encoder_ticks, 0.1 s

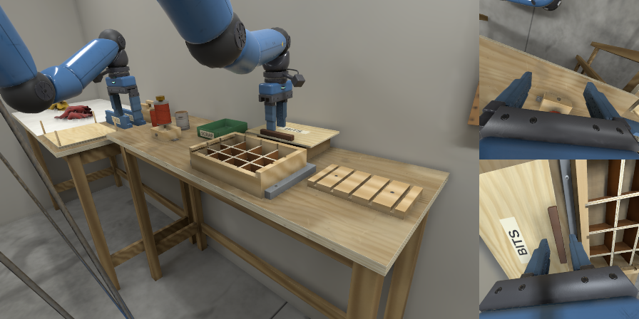R joints -9 37 58 0 -94 -69, 639 -126 951, 0 0 -100, -98 20 0, 36. L joints 18 11 104 0 -114 -18, 467 344 982, 0 0 -100, 0 100 0, 94. Torso joints 793. Base. Camera -67 -489 1172, 75 54 -38, 56 -83 -6
1944,2466,2702,2048,975,1258,36,2257,2170,3229,2048,745,1839,94,793,0,0,2048

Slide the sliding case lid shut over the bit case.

1944,2466,2697,2048,981,1257,36,2257,2170,3229,2048,745,1839,94,792,0,0,2048
